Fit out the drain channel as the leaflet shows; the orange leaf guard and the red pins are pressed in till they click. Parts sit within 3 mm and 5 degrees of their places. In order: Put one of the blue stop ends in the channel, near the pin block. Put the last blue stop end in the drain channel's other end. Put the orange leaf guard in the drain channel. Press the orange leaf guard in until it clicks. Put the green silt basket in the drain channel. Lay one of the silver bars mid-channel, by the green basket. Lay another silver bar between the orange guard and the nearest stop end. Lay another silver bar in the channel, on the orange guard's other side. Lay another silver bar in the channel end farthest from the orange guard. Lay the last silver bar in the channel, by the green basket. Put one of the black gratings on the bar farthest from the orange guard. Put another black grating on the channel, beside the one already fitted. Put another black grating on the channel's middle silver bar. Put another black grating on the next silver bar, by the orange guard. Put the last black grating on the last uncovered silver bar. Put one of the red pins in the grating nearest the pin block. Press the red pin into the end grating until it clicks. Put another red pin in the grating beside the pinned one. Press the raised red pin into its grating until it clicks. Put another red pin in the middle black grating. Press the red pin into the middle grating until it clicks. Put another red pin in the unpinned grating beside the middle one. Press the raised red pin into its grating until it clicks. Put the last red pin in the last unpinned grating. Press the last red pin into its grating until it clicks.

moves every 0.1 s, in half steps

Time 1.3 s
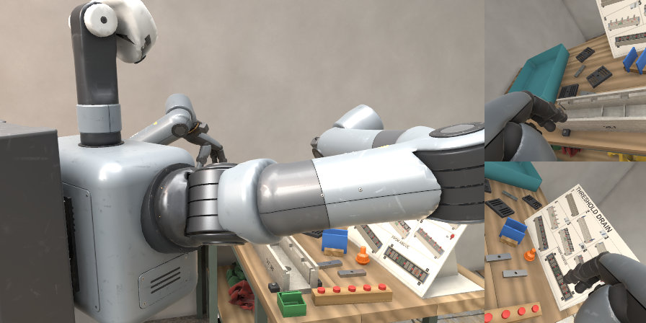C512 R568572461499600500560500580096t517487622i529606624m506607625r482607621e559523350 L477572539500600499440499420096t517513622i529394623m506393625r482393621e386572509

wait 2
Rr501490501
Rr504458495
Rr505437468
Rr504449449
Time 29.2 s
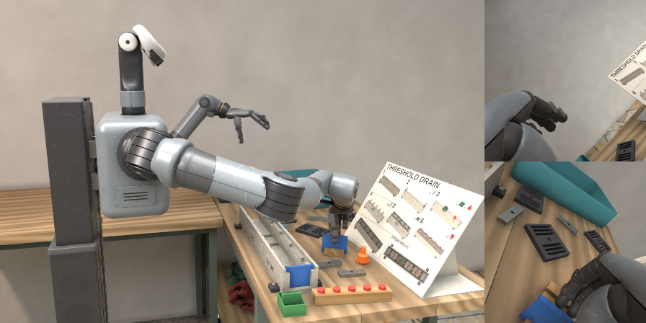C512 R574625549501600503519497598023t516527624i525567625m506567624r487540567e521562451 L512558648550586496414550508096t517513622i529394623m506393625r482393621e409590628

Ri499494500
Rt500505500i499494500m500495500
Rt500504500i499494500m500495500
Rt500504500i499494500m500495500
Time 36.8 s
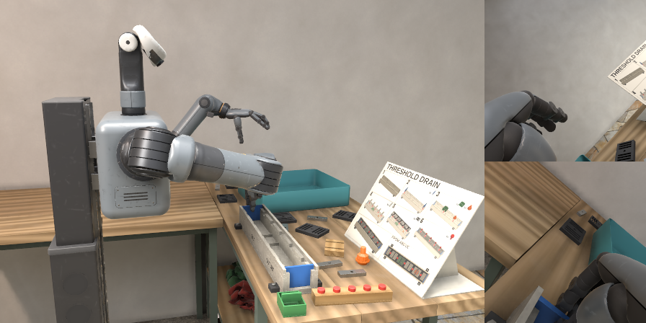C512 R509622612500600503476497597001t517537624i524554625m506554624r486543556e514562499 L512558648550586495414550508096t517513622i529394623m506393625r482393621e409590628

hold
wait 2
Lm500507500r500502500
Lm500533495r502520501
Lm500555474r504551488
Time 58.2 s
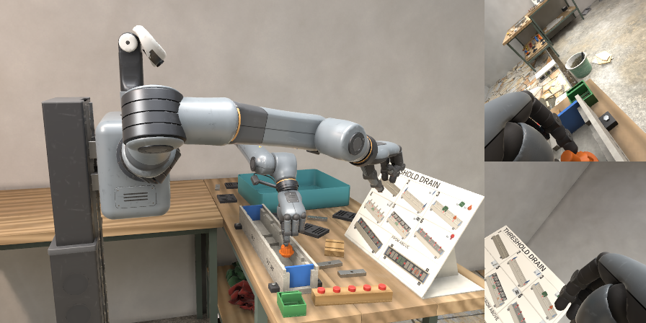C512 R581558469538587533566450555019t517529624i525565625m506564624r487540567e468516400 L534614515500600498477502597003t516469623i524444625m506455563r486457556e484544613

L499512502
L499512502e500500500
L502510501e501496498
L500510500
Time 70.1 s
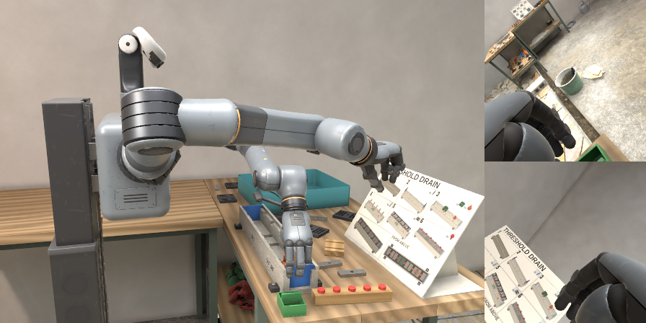C512 R581558469538587532566450555019t517529624i525565625m506564624r487540567e468517400 L532615472500600498490502599016t517468623i525437624m506435624r487460566e497549577

L499534492t501490497i500505499m500505499r500500498
L500528497t499508503i500496502m500498502r500500501
L500522500498500499500t499507502
L498514499i500496501m500497501
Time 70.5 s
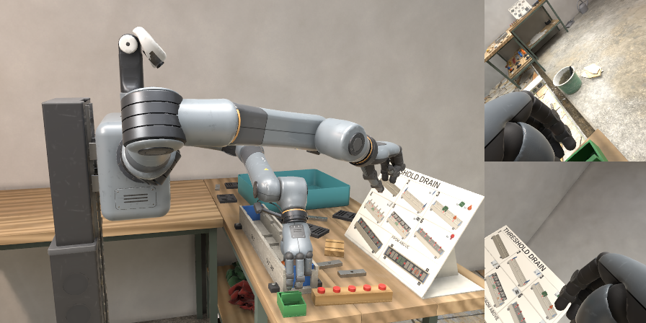C512 R581558469538587533566450555019t517529624i525565625m506564624r487540567e468517400 L532621471500600498491502600013t517466623i525437624m506437624r487460566e496553575

L498506499
L500502500
hold
hold
hold
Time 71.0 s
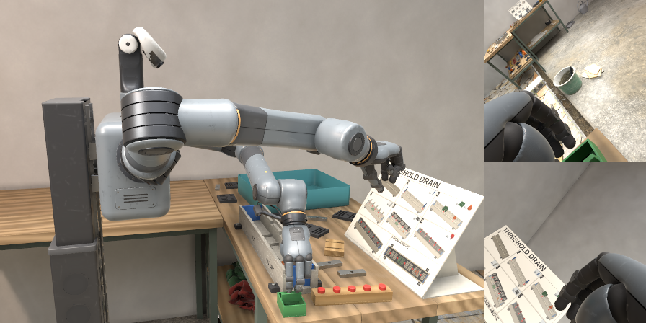C512 R581558469538587533566450555019t517529624i525565625m506564624r487540567e468517400 L532622470500600498491502600020t516471624i525435625m506435624r487460567e496553575

L502504501
L502508501
L502510501
L502510501500498500500
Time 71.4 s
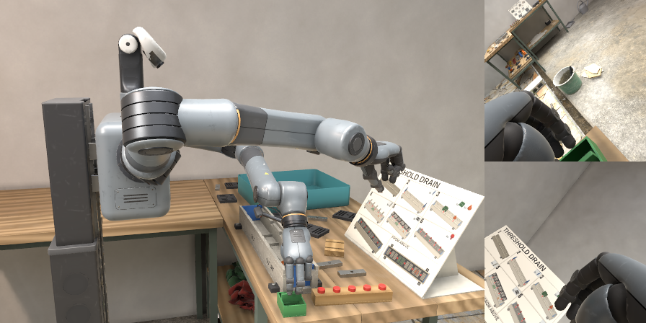C512 R581558469538587533566450555019t517529624i525565625m506564624r487540567e468517400 L532624471500600498491502600020t516471624i525435625m506435624r487460567e496554575

L502512501
L500512500
L499512502e498498499
L499510502
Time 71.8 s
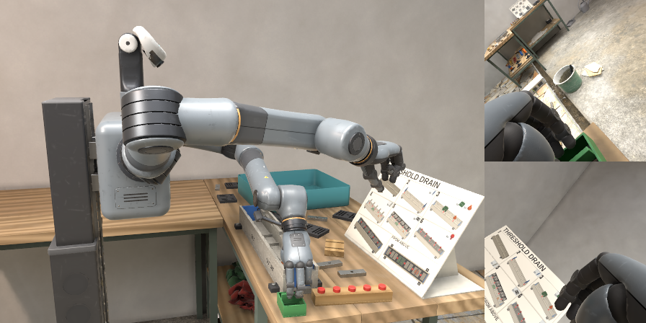C512 R581558469538587533566450555019t517529624i525565625m506564624r487540567e468516400 L532626471500600498490502599020t516471624i525435625m506435624r487460567e496555574

L500510500
L498512499
L500510500
L500510500
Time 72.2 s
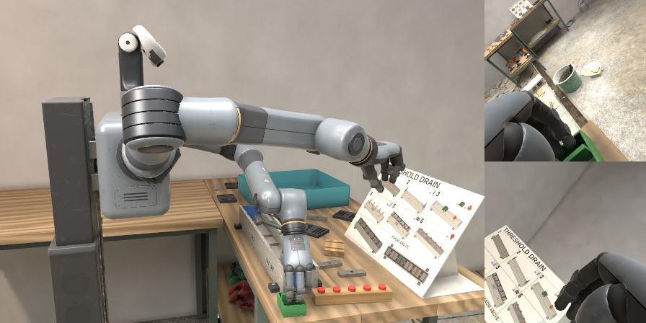C512 R581558469538587533566450555019t517529624i525565625m506564624r487540567e468516400 L532629471500600498490502599020t516471624i525435625m506435624r487460567e496556574

hold
hold
hold
Lt500494500i499505500m500505500
hold
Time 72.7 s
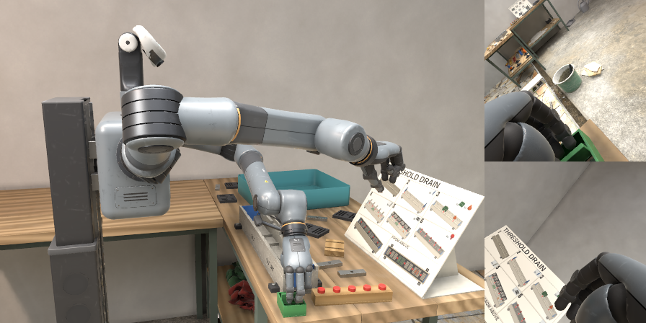C512 R581558469538587533566450555019t517529624i525565625m506564624r487540567e468516400 L532629471500600498490502599015t516469624i525437625m506437624r487460567e495556574

Li499506500m500505500
Lt500495500i499506500m500505500
Lt500496500i499506500m500505500
Lt500495500i499506500m500505500
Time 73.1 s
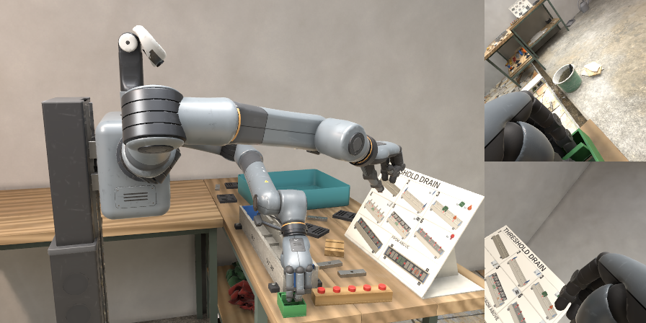C512 R581558469538587533566450555019t517529624i525565625m506564624r487540567e468516400 L532629471500600498490502599004t516464624i524443625m506443625r487460567e495556574

Lt501500500i500502499m500505500
Lt501498499i500503499m500501500
Lt501492497i500505498m500502498r500500499
Lt501486496i499507498m500503498r500500497
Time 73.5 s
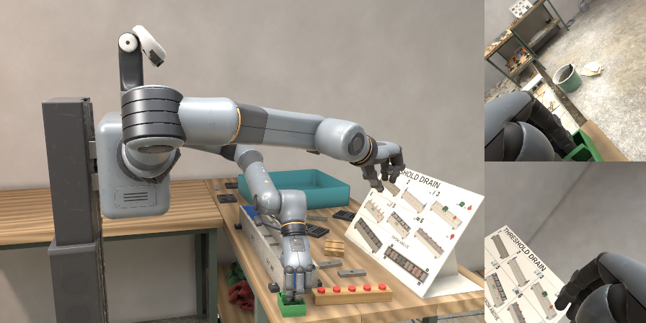C512 R581558469538587533566450555019t517529624i525565625m506564624r487540567e468516400 L532629471500600498490502599003t516464624i524445625m506445624r487460566e495556574

Lt501485495i499508497m500505497
Lr500500497
L500490500m500506497r500500497
L500472500r500500497
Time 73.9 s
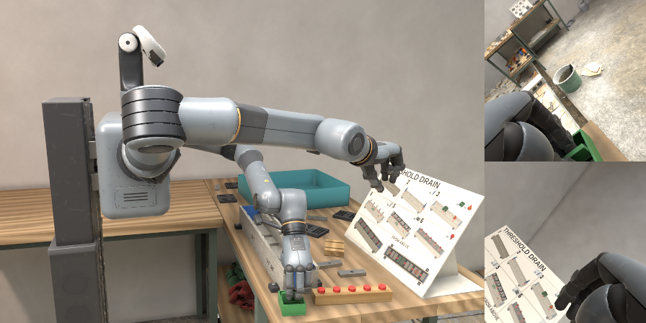C512 R581558469538587533566450555019t517529624i525565625m506564624r487540567e468516400 L532628471500600498490502599001t516463623i524445625m506445624r487460562e495556574

L499444502r500500497
L499412502
L498394514r500499497e505440528
L496390533
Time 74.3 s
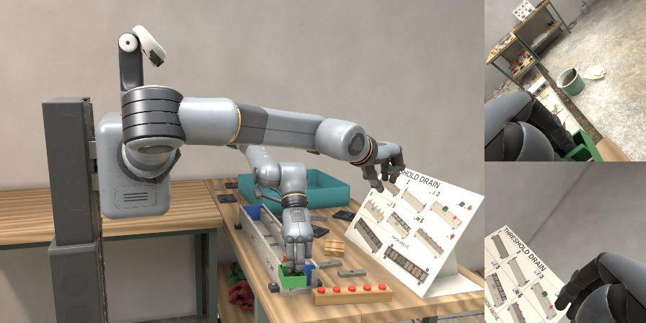C512 R581558469538587533566450555019t517529624i525565625m506564624r487540567e468516400 L532608473501600497490503599001t516463623i524445625m506445624r487459559e497547578

L492412564
L491444594502498501500r500499499
L489472614e469482605
L486492622e459488607
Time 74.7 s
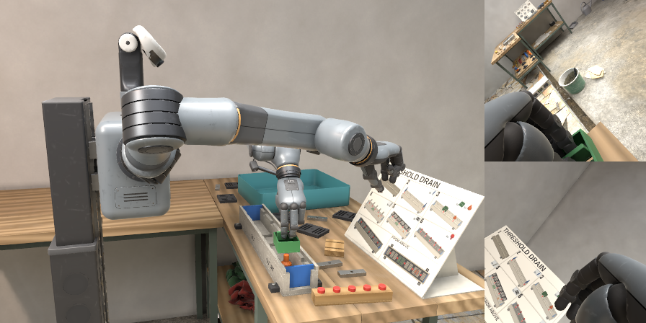C512 R581558469538587533566450555019t517529624i525565625m506564624r487540567e468516400 L530597494501600498489503599001t516463623i524445625m506445624r487458557e493540596

L486500625500498500500e449494606
L486502622e441500600
Re499492502 L486502622500498503500e436498590
L486504622502498504500e431496581
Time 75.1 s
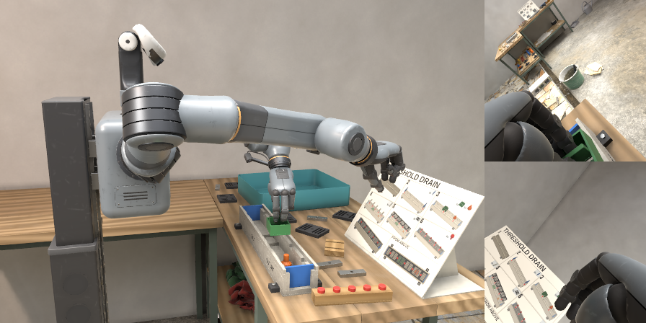C512 R581558469538587533567450555019t517529624i525565625m506564624r487540567e468515401 L527597520501600497487503599001t516463623i524445625m506445624r487458557e480538618

L487504623502498501500e428498572
Re500504497 L487502623502498501500e420494566
L486504622502498501500e420492558
L487504620e419490549
